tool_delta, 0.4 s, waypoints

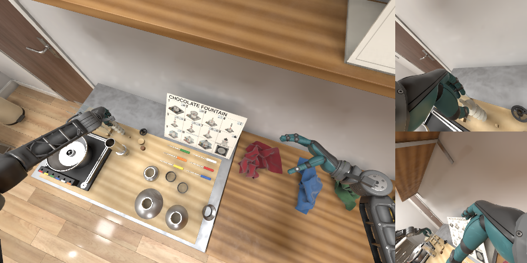R 308 560 141, -94 34 -1, -2 -1 100, 96, tips 15 -12 123, 21 106 124, 4 106 125, -13 107 122. L -455 782 372, 0 100 0, 42 0 -91, 28, tips 15 -25 124, 24 -68 125, 6 -68 125, -10 -40 66. Base. Head 0 68. Camera 984, 0 93 37, 100 0 0

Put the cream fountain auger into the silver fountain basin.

R500500500t500500500 L500500516500500500499t500500500i500500501m500500500r500500501 B500500500 E499500
